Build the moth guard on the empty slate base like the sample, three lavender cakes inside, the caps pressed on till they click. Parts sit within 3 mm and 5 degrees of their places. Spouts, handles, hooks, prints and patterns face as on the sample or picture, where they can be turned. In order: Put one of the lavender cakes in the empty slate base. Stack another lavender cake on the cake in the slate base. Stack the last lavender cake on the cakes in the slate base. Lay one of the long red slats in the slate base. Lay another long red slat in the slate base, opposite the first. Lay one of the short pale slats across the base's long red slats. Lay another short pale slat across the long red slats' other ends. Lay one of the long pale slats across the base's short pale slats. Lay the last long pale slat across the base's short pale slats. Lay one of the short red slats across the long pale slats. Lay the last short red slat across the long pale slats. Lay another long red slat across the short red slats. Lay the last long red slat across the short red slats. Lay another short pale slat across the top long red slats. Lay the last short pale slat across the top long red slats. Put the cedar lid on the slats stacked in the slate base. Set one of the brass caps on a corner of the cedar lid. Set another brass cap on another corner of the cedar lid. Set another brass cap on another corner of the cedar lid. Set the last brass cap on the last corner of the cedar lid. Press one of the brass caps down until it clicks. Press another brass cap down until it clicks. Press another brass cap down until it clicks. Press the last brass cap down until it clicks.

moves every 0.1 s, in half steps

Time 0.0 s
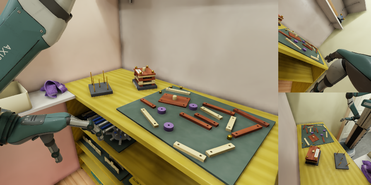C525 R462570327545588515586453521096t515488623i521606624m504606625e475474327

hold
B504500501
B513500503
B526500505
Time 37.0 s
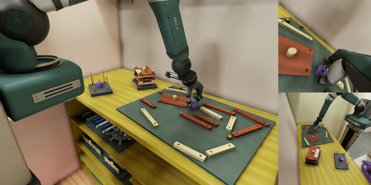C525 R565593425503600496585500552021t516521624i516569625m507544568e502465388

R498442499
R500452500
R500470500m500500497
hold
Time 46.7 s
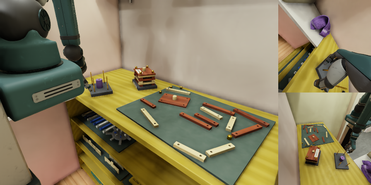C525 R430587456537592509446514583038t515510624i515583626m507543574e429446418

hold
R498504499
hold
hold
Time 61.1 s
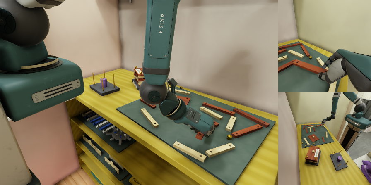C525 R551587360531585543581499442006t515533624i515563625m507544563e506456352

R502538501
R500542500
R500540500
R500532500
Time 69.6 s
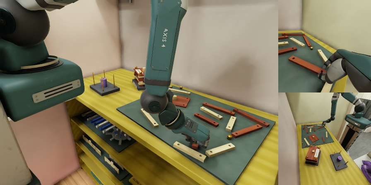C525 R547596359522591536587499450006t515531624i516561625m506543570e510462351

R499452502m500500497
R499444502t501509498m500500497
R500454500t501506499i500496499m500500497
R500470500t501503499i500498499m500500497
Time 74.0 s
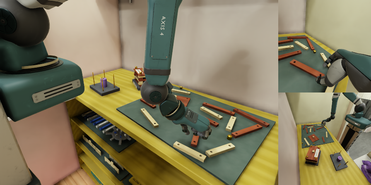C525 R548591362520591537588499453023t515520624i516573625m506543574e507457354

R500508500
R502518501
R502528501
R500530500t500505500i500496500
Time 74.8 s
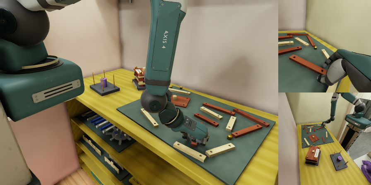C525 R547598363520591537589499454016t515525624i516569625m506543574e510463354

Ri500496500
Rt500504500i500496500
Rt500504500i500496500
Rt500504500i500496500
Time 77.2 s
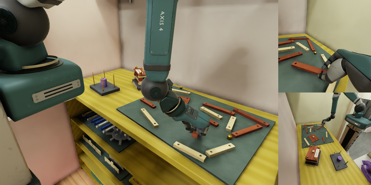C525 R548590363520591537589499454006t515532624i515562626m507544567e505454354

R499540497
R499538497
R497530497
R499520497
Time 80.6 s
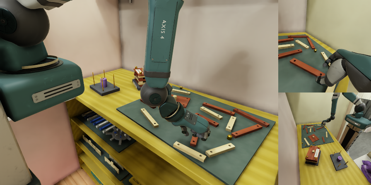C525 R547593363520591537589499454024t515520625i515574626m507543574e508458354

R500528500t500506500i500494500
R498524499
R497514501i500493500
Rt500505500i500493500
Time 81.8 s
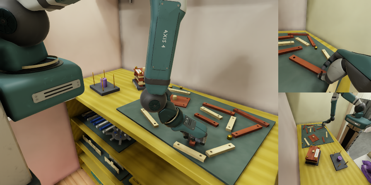C525 R547597363520591537589499454006t516530624i516559626m507544572e510463354

Rt501510497i501490497m500500497
R500500500m500500497
R500488500m500500497
R500472500t500508498i501491497m500500497
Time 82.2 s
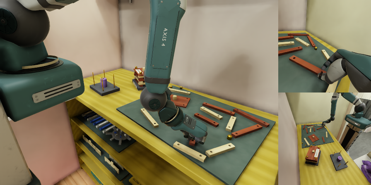C525 R547596363520591537589499454004t516532624i516558625m507544568e510462354

R500452500t500507499i501493498m500500497
R500444500m500500497
R500454500t500501500i500499500m500501498
R500470500t499500501i499501502m499500508
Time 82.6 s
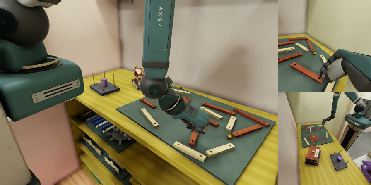C525 R547586363520591537589499454000t516538623i517552624m507544565e504452354

R500484500t499501501
Ri500499501
Rt500503501m500500503
Rt500504501
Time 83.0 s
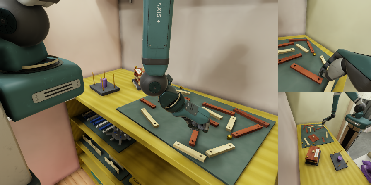C525 R547584363520591537589499454000t515539625i517552626m506544574e503450354

R499502502t500497500i499503500
R501514503t500485499i498518500
R502526501t500482499i499519500
R502530501t500484500i499518500
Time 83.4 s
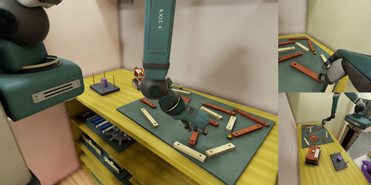C525 R547588363520591537589499454015t515526624i515567626m506544574e504453354

R500524500i500509500
R498516499
Rt500499500
hold
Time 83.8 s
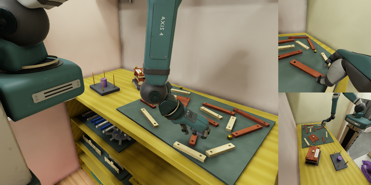C525 R547591363520591537589499454023t515520625i515573626m506544574e507457354

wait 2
R497506501
R497516501
R497524501
R497528501t500506500i500494500
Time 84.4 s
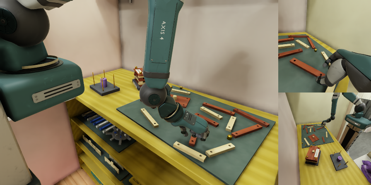C525 R547593363520591537589499454023t515520625i515573626m506544574e508460354

R497524501
R500516500i500494500
Rt500505500i500493500
Rt500504500i500493500
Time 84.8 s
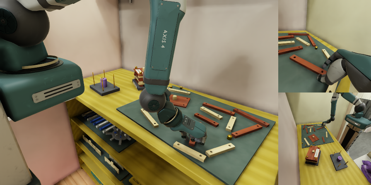C525 R546598363520591537589499454014t515526625i515567626m506543574e510463354

Rt500505500i500493500
Rt500505500i500493500
Rt500505500i501493500
Rt500503499i501495498
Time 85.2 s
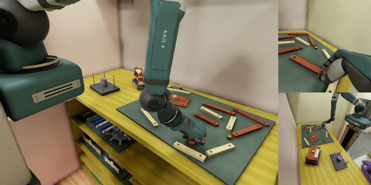C525 R546597363520591537589499454007t515530625i515561627m506543574e510463354

Rt501507497i502491496m500500497
Rt501508497i502490496
Rt500511497i501490497m500500497
Rm500500497
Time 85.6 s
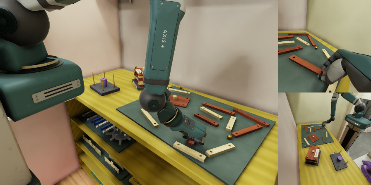C525 R546597363520591537589499454007t515530624i516559625m506544572e510463354

R500500500m500500497
R500488500t501510498m500500497
R500472500
R500454500t500506499i501493498m500500497
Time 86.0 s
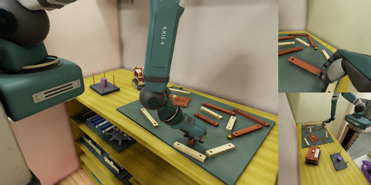C525 R546595363520591537589499454001t515534624i516555625m506544568e509460354

R500444500t501507498i501494498m500500497
R500452500m500500497
R500468500t502508498m500500497
R500484500
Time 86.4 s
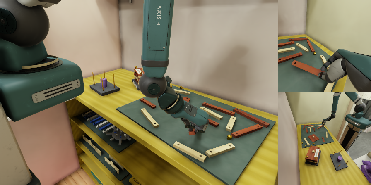C525 R546585363520591537589499454001t515533624i516554624m506544565e503451354

hold
Rm500501498
hold
hold
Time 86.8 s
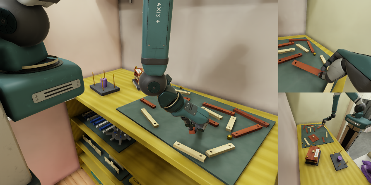C525 R546584363520591537589499454001t515534624i516554625m506545563e503450354

R501508503
R500520500
R500528500
R500530500
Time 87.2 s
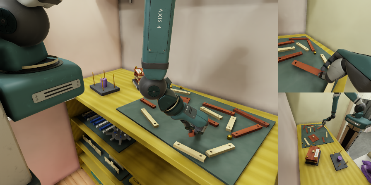C525 R546588363520591537589499454001t515534624i516554625m506545562e505454354

R500532500
R500532500
R500526500
R500520500t501507498i500496499
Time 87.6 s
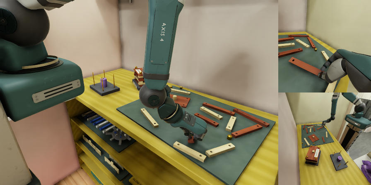C525 R546595363520591537589499454001t515534624i516554624m506545562e509460354

R500510500t500503499i500498499
Rt500499500i500501500
Rt500497500i500503500
Rt500495500i499505500
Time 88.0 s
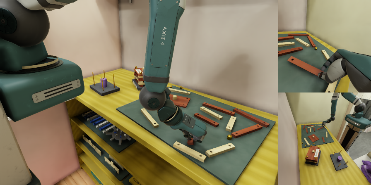C525 R546596363520591537589499454002t515533624i516555625m506545562e509462354

Rt500486500i499517500m500500502
Rt500489500i499516501m500499507
Rm500499505
Rm500498508
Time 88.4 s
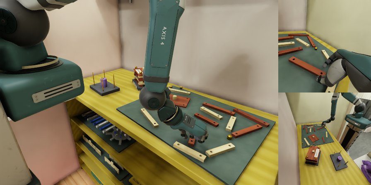C525 R546596363520591537589499454022t515521624i515571625m506544567e509462354

Rm500500506
Ri500501500
Rm500501503
hold
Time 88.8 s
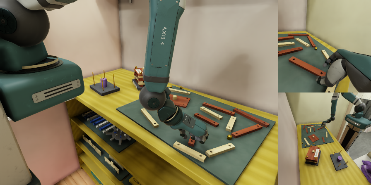C525 R546596363520591537589499454024t515520624i515573626m506544573e509462354

hold
hold
hold
R500498500
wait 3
R497504501
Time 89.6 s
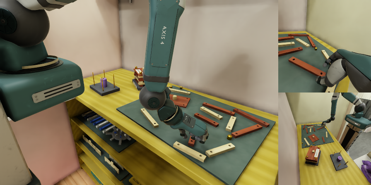C525 R546596363520591537589499454024t515520624i515573626m506544574e509461354

R495510502t500505500i500495500
R495512502
R497510501i500494500
R497506501t500504500i500494500
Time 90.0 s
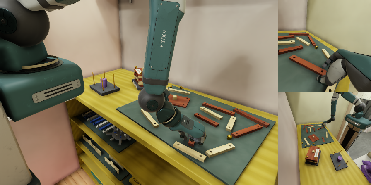C525 R546598364520591537589499454017t515524624i515569626m506544574e510463354

Rt500503500i500494500
Rt500503500i500494500
Rt500504500i500494500
Rt500504500i500494500
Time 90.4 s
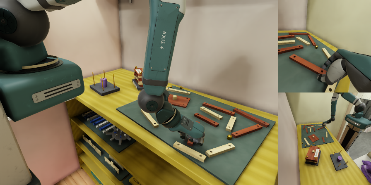C525 R545598364520591537589499454011t515527624i515563626m506544574e510464354

Rt500504500i501494500
Rt500501500i501497499
Rt500505498i501493497m500500498
R500500500t500509497i501491496m500500497
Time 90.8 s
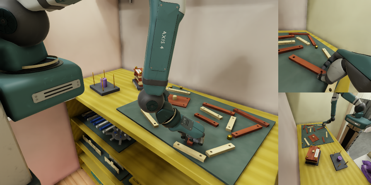C525 R545598364520591537589499454009t515528625i516559626m506544574e510464354

Ri501492497
Rt501510498i501492498m500500497
Rm500500497
R500498500m500500497
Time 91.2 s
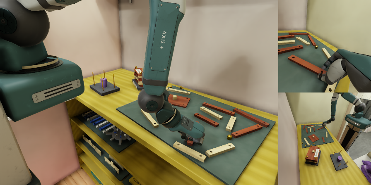C525 R545598364520591537589499454008t515529624i516559626m507544570e510464354

R500488500m500500497
R500472500
R500454500m500500497
R499442502
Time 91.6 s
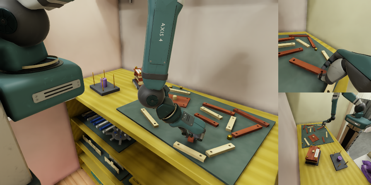C525 R545594363520591537589499454008t515529624i516559626m507544568e507458354

R499450502
R499466502m500500497
R500484500
R500494500
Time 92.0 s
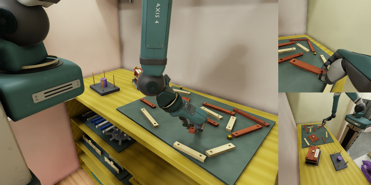C525 R545585363520591537589499454008t515529624i516559626m507544564e503451354

hold
hold
R499498513500496500500
R497494529500492500500
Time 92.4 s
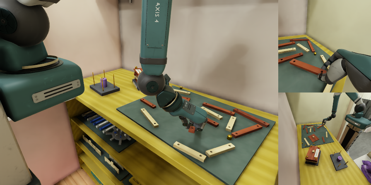C525 R545584364520591537589499455008t515529624i516559626m507544563e502450355

R493488555501488498500
R488482579503482499500
R482478596503478499500
R476476605503476499500
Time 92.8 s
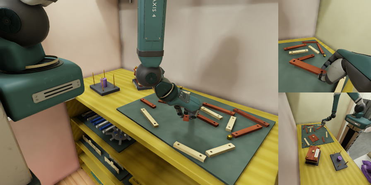C525 R543581376516590540593499464008t515529624i516559626m507544563e499447363

R469476606502474501500
R465474606504474501500
R458474606504474500500
R453474604504474500500
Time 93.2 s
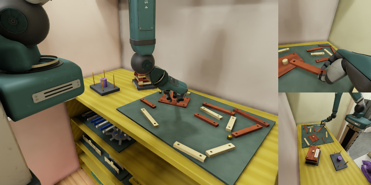C525 R536576398509590543598499482008t515529624i516559626m507544563e492443375

R447476602504474501500
R442476598504474501500
R438474594504474501500
R432474592504474501500
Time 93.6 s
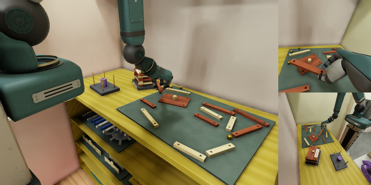C525 R522570420499589546600500503008t515529624i516559626m507544563e482438384

R429476588504474501500
R424476584504474501500
R419474580504474501500
R414474576504474501500
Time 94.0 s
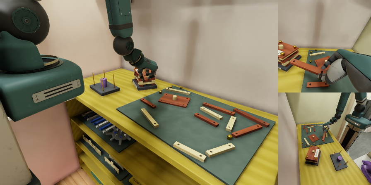C525 R506565437490588546598500522008t515529624i516559626m507544563e471434390

R412476571504474501500
R411476573503474503500
R416482577503474503500
R423486586503476503500
